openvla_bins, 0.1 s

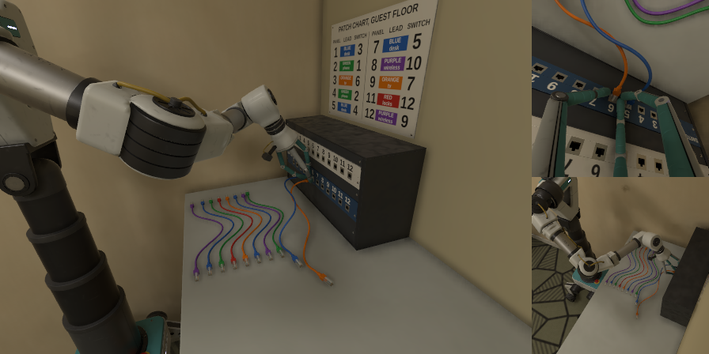R 135 -4 833, 51 66 55, -28 -47 83, 15, tips 0 -27 198, 7 4 200, -5 3 200. Base. Camera 1262, -6 -92 -40

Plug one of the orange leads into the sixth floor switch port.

128 128 128 128 128 128 27 128 128 128 128 128 128 129 128 127 128 128 128
